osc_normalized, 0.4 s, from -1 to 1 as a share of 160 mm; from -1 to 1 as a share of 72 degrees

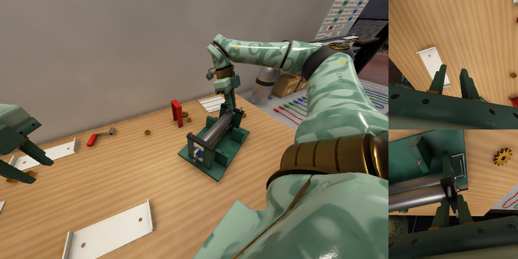R 395 -484 144, -40 -7 -91, 16 -99 0, 17. L 495 83 205, 0 0 -100, 62 -78 0, 28. Base. Head -44 44. Camera 174 -57 445, 52 -50 -69, -69 -72 0

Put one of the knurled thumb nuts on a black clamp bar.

[0.002, 0.000, -0.005, 0.000, 0.000, 0.000, 0.49, 0.000, 0.000, 0.000, 0.000, 0.000, 0.000, 0.49, 0.000, 0.000, 0.000, 0.000, 0.000]
